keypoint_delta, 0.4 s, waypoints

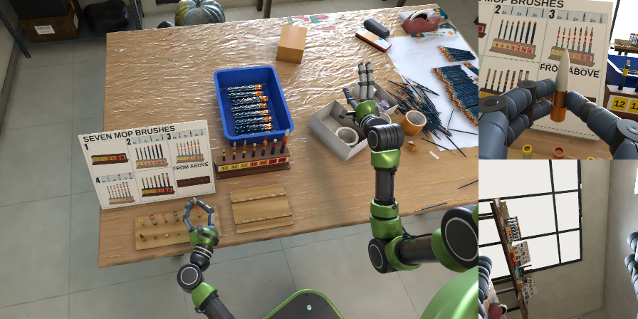R 393 752 763, -17 -26 95, 4 -97 -26, 126, tips 0 -75 146, 12 74 147, -12 74 147. L -114 1016 440, -32 0 95, 95 0 32, 8, tips 0 14 145, 12 -10 147, -12 -12 146. Base. Camera 1912, 3 85 52, 100 -3 0

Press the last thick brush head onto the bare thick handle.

R500500500500500500500500500t500500500i500500500m500500500 L646462602499499500515499506t500492498i500505498m500507498 B500500500
